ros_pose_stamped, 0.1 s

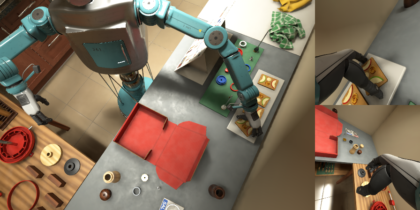R 451 -217 301, -4 -2 -100, 96 27 -4, 62, tips 15 8 124, 21 85 125, 4 85 125. L 487 687 23, 0 0 -100, -85 -53 0, 96, tips 16 13 123, 21 -106 124, 4 -108 124. Base. Camera 712 312 984, -36 -8 -93, 2 99 -10
right_pose: {position: {x: 0.4513, y: -0.2175, z: 0.3014}, orientation: {x: -0.603, y: -0.797, z: 0.019, w: 0.012}}
right_gripper: {position: 0.0621}
right_thumb: {thumb_x: 0.0150, thumb_y: 0.0082, thumb_z: 0.1243}
right_index: {index_x: 0.0210, index_y: 0.0852, index_z: 0.1250}
right_middle: {middle_x: 0.0039, middle_y: 0.0853, middle_z: 0.1253}
left_pose: {position: {x: 0.4870, y: 0.6871, z: 0.0229}, orientation: {x: -0.874, y: 0.487, z: -0.002, w: 0.001}}
left_gripper: {position: 0.0960}
left_thumb: {thumb_x: 0.0156, thumb_y: 0.0126, thumb_z: 0.1229}
left_index: {index_x: 0.0213, index_y: -0.1064, index_z: 0.1240}
left_middle: {middle_x: 0.0044, middle_y: -0.1080, middle_z: 0.1242}
base: {forward: 0.0000, left: 0.0000, turn_left: 0.000}

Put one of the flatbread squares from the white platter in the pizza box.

right_pose: {position: {x: 0.4513, y: -0.2175, z: 0.3013}, orientation: {x: -0.603, y: -0.797, z: 0.019, w: 0.012}}
right_gripper: {position: 0.0625}
right_thumb: {thumb_x: 0.0151, thumb_y: 0.0080, thumb_z: 0.1242}
right_index: {index_x: 0.0210, index_y: 0.0854, index_z: 0.1250}
right_middle: {middle_x: 0.0040, middle_y: 0.0855, middle_z: 0.1253}
left_pose: {position: {x: 0.4867, y: 0.6868, z: 0.0222}, orientation: {x: -0.874, y: 0.487, z: -0.001, w: -0.001}}
left_gripper: {position: 0.0769}
left_thumb: {thumb_x: 0.0146, thumb_y: 0.0006, thumb_z: 0.1239}
left_index: {index_x: 0.0214, index_y: -0.0954, index_z: 0.1256}
left_middle: {middle_x: 0.0044, middle_y: -0.0971, middle_z: 0.1251}
base: {forward: 0.0001, left: -0.0002, turn_left: 0.000}
